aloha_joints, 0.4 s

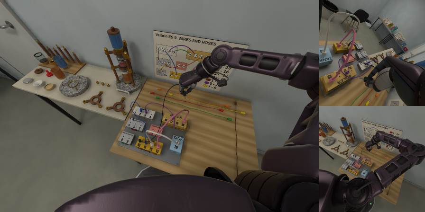R joints 99 59 -109 107 119 -51 -58, 447 -151 233, 6 -1 -100, -1 100 -1, 1, tips 12 29 104, 13 48 105, 5 38 53, -8 36 47, -18 35 43. Torso joints 718. Base. Head -5 57. Camera 121 -9 645, 54 -4 -84, -8 -100 0
[1.722, 1.022, -1.899, 1.859, 2.085, -0.897, -1.004, 0.02, 0.012, 0.029, 0.104, 0.013, 0.048, 0.105, 0.005, 0.038, 0.053, -0.008, 0.036, 0.047, -0.018, 0.035, 0.043, 0.718, 0.000, 0.000, 0.000, -0.084, 0.999]

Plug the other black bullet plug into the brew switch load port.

[1.824, 0.842, -2.040, 2.228, 1.368, -0.568, -0.216, 0.00, 0.014, 0.046, 0.099, 0.016, 0.032, 0.099, 0.005, 0.038, 0.053, -0.008, 0.036, 0.047, -0.018, 0.035, 0.043, 0.717, 0.000, 0.000, 0.001, -0.086, 0.999]
